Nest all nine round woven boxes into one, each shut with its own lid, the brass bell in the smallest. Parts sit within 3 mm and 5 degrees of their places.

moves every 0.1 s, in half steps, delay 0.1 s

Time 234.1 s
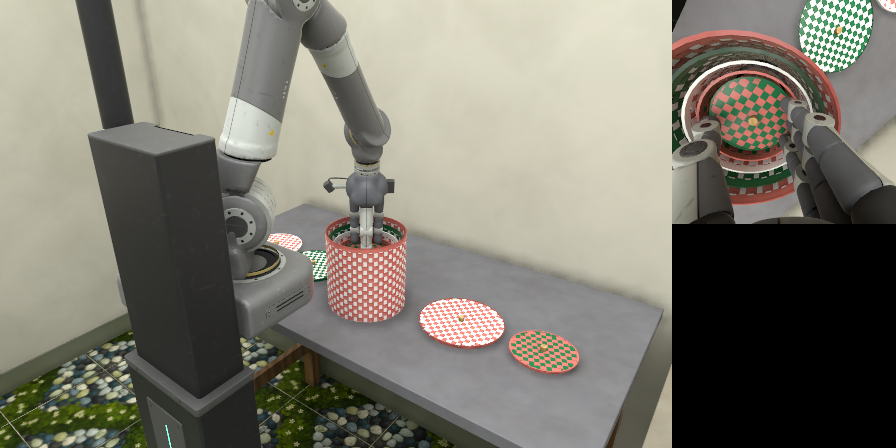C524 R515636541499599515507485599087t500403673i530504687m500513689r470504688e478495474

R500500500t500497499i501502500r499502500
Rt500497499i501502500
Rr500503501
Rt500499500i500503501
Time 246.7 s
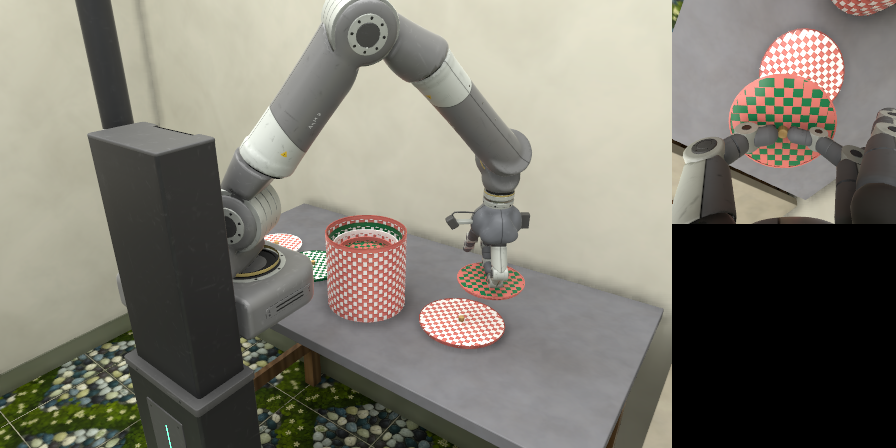C524 R575637493501600505503495600010t500481657i530620661m500514660r470617663e502505457

R427438546506484502500
R424442547505484504500
R422448548503484503500
R418454552503482503500
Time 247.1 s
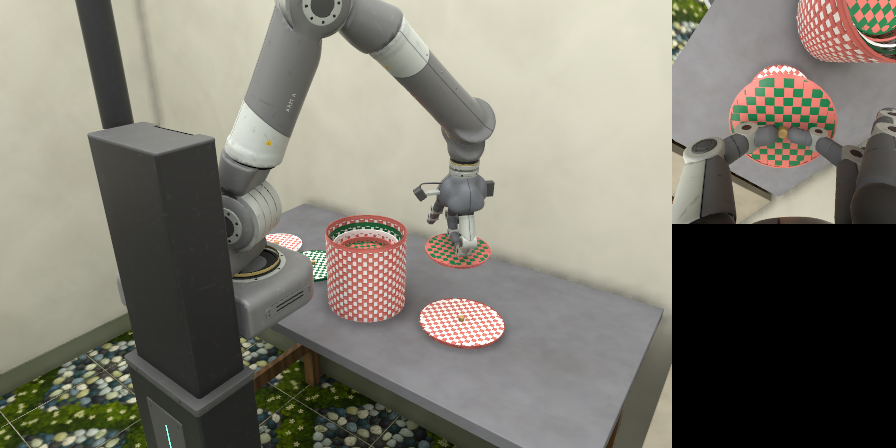C524 R560625502501600508492493599010t500481657i530620661m500514660r470617663e488498461

R415460555505480504500
R413468554505480504500
R413476554505480504500
R413482556505478504500
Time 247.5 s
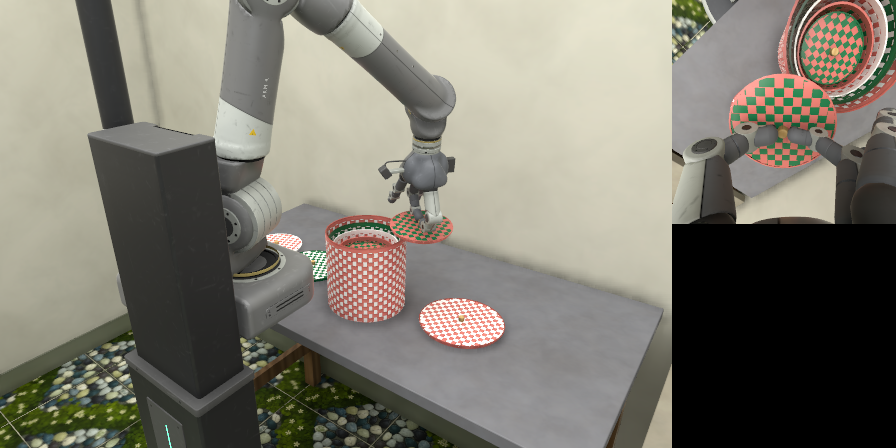C524 R541616514499600510478490597010t500481657i530620661m500514660r470617663e469493468

R413486556505478504500
R418490554505480504500e435502527
R431500545505484504500
R450514532505488504500
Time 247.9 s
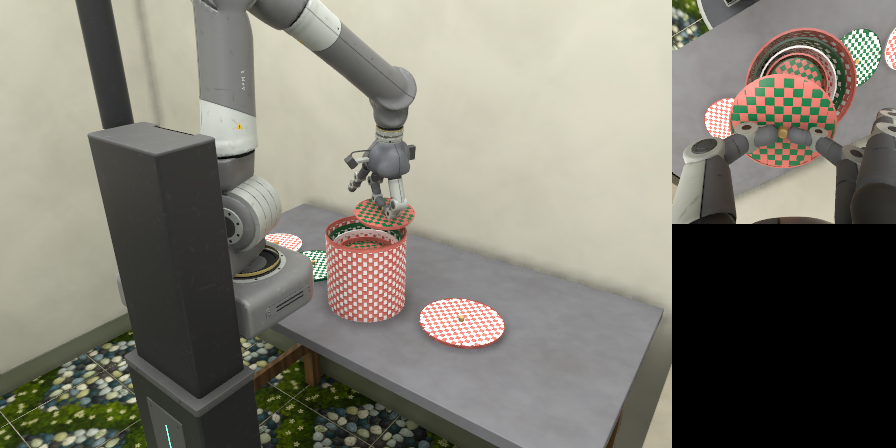C524 R520613527496599513461487591010t500481657i530620661m500514660r470617663e450492476

R468528521503492503500
R484536512
R492542506
R497544503
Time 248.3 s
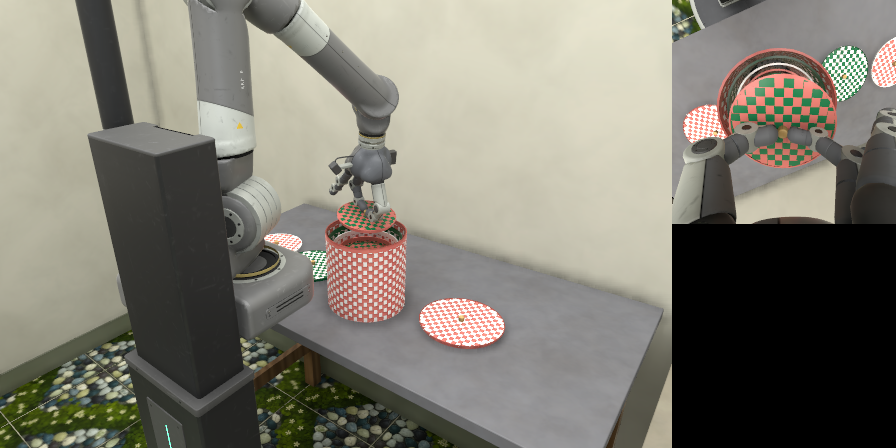C524 R514620531494599514457485589010t500481657i530620661m500514660r470617663e456492474

R500544500
R502542501
R500538500
R500532500
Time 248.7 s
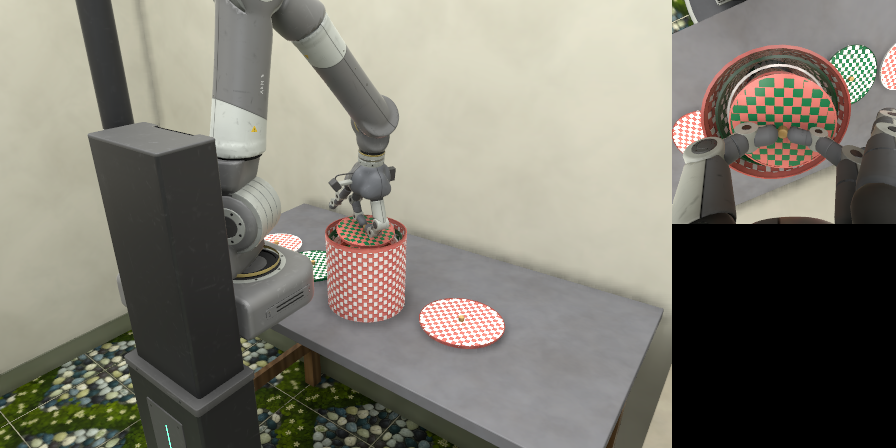C524 R514629531493599514458485589010t500481657i530620661m500514660r470617663e466493472

R500522500
R500512500
R500504500
hold
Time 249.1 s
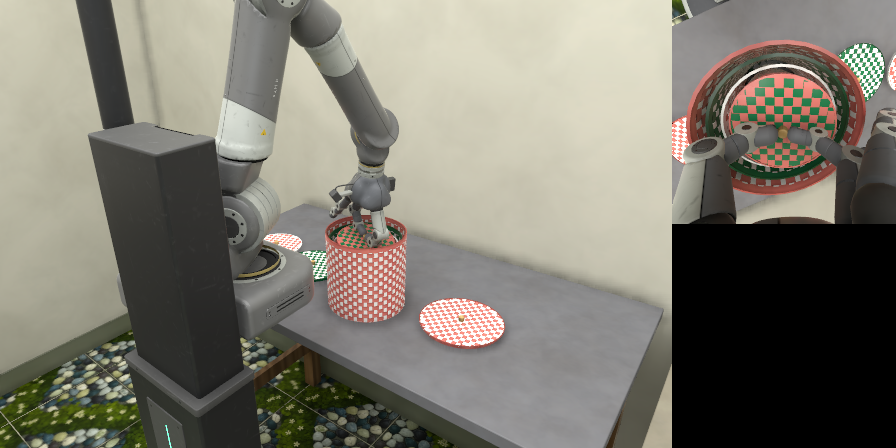C524 R513634531493599514457485589010t500481657i530620661m500514660r470617663e473494470

R500500500
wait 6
R500506500
R500514500e525504493
R500516500
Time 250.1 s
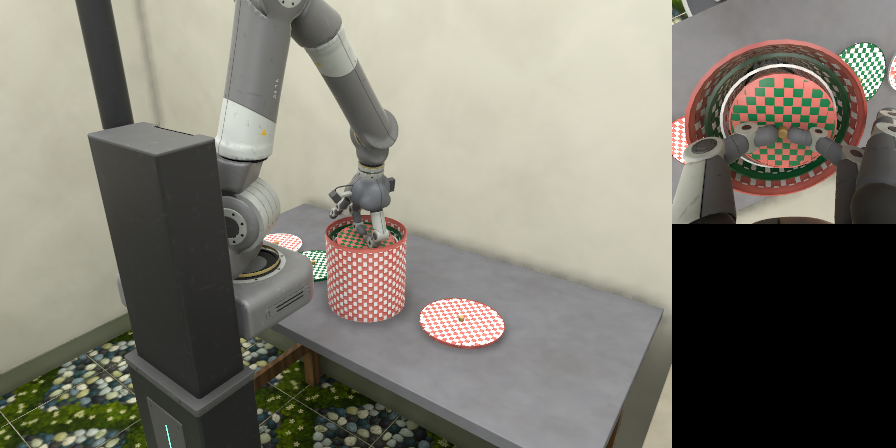C524 R513635531494599514457485589010t500481657i530620661m500514660r470617663e476495470

R503512499
R500506500
hold
hold
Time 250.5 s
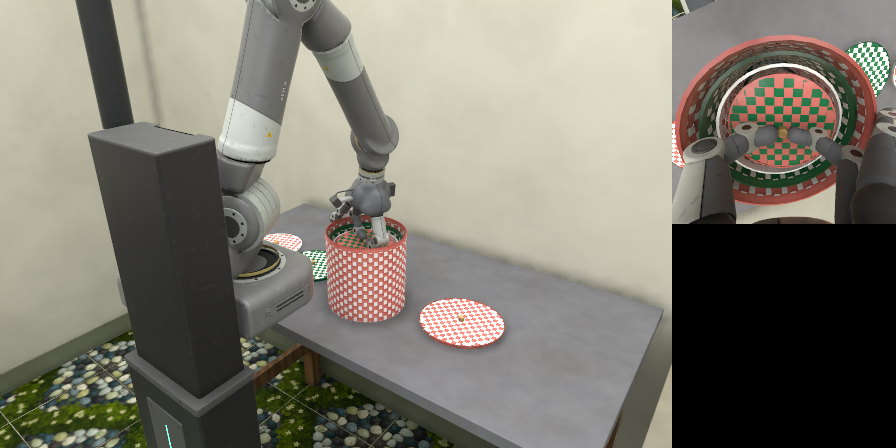C524 R514637531493599514457484589010t500481657i530621661m500514660r470617663e479495469

Ri500501499
Ri500499500m500499500
Rt500499500i500499500m500501500
Rt500498500m500502500
R501502498i500502499
Rt500499500i500502498
Rt500501500
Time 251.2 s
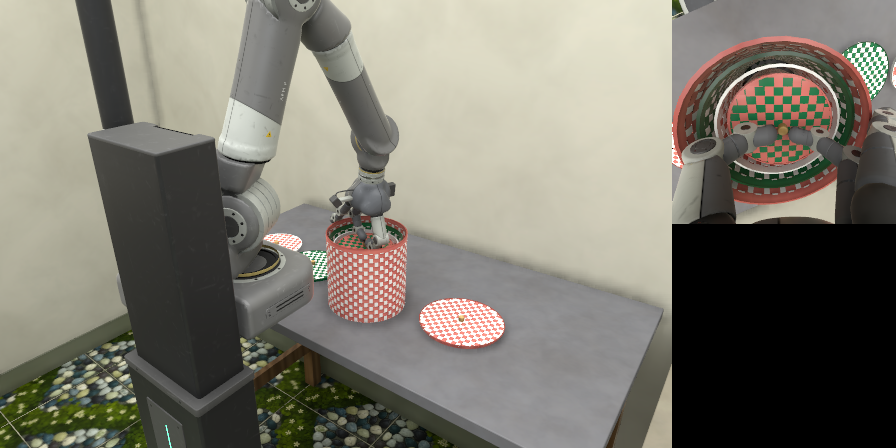C524 R514637531493599514458484589014t500479658i530619662m500516660r470617663e479495469

Rt500501500i500503497m500501500r500503498
Ri500504497r500505496
Ri500504497m500501500r500506495
hold
